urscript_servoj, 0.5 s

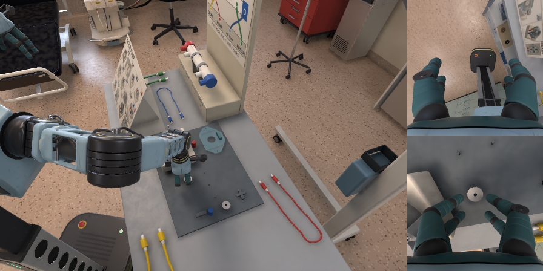R joints 41 126 -85 122 -83 45 -23, 198 -524 47, 0 1 -100, -96 -29 0, 37, tips 18 -27 131, 19 26 131, -19 26 131, -19 -27 131. L joints 105 35 -73 94 -75 114 -26, 446 138 356, 0 0 -100, 0 -100 0, 112, tips 19 66 131, 19 -66 131, -19 -66 131, -19 66 131. Torso joints 737. Base. Camera -233 -677 848, 62 10 -78, 16 -99 0
servoj([0.7211, 2.1940, -1.4899, 2.1247, -1.4505, 0.7915, -0.3962]) # right
rq_move(171) # right
set_thumb([0.018, -0.027, 0.131]) # right
set_index([0.019, 0.026, 0.131]) # right
set_middle([-0.019, 0.026, 0.131]) # right
set_ring([-0.019, -0.027, 0.131]) # right
servoj([1.8283, 0.6167, -1.2662, 1.6411, -1.3073, 1.9983, -0.4557]) # left
rq_move(0) # left
set_thumb([0.019, 0.066, 0.131]) # left
set_index([0.019, -0.066, 0.131]) # left
set_middle([-0.019, -0.066, 0.131]) # left
set_ring([-0.019, 0.066, 0.131]) # left
set_torso([0.737])
set_base([0.000, 0.000, 0.0000])

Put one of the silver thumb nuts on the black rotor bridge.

servoj([0.7006, 2.1483, -1.5196, 2.1030, -1.4903, 0.7437, -0.3658]) # right
rq_move(169) # right
set_index([0.019, 0.027, 0.131]) # right
set_middle([-0.019, 0.027, 0.131]) # right
set_base([0.000, 0.000, 0.0002])
